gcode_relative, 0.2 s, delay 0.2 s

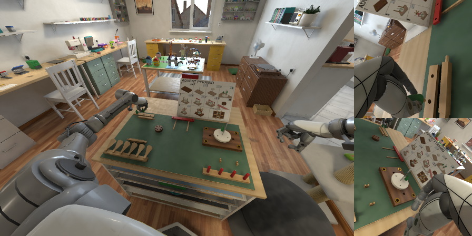R 602 -222 242, 0 0 -100, 60 80 0, 6, tips 17 35 123, 18 67 124, 7 47 80, -11 44 71. L 675 638 66, 19 29 -94, -86 50 -2, 4, tips 16 -35 134, 17 -63 135, 7 -48 68, -11 -45 61. Base. Camera 130 40 648, 66 35 -66, 47 -88 0

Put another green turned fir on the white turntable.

T1 G91 G1 X0.0 Y0.0 Z0.0 A0.0 B0.0 C0.0 S6.0
T2 G91 G1 X0.6 Y-38.7 Z14.7 A0.0 B-0.1 C-4.4 S0.0
